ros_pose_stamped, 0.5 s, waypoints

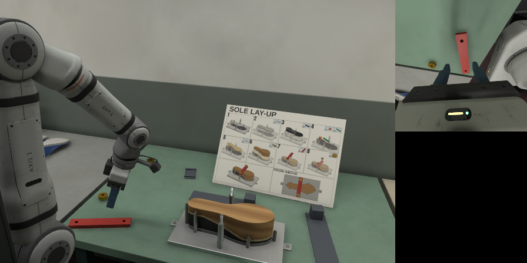R 320 -85 97, 6 32 -95, -100 -3 -7, 54. Base. Camera -472 -333 631, 93 1 -38, 2 -100 2
pose: {position: {x: 0.3205, y: -0.0850, z: 0.0975}, orientation: {x: -0.711, y: 0.684, z: 0.093, w: 0.137}}
gripper: {position: 0.0545}
base: {forward: 0.0000, left: 0.0000, turn_left: 0.000}

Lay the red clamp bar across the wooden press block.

pose: {position: {x: 0.3158, y: -0.0411, z: 0.0531}, orientation: {x: -0.707, y: 0.658, z: 0.190, w: 0.175}}
